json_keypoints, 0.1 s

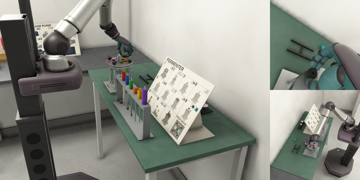R 466 385 194, -1 0 -100, 100 -8 0, 25, tips 15 27 124, 24 66 125, 7 67 125, -10 40 66, -21 39 59. Base. Camera 75 -1169 711, 26 86 -43, 96 -28 0
{"arm": {"points": [466.2, 385.7, 314.2, 443.2, 387.1, 194.3, 487.9, 383.3, 194.1], "thumb": [15.2, 26.8, 124.4], "index": [24.0, 66.2, 125.3], "middle": [6.6, 67.1, 124.9], "ring": [-10.0, 40.1, 65.6], "little": [-21.2, 38.9, 59.4]}, "base": [0.0, 0.0, 0.000]}

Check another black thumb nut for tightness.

{"arm": {"points": [466.2, 385.7, 314.3, 446.4, 386.9, 194.4, 484.7, 383.6, 194.2], "thumb": [15.2, 28.2, 124.5], "index": [24.0, 61.2, 125.3], "middle": [6.5, 63.2, 124.9], "ring": [-10.0, 40.2, 65.3], "little": [-20.9, 38.9, 59.4]}, "base": [0.1, 0.0, 0.000]}
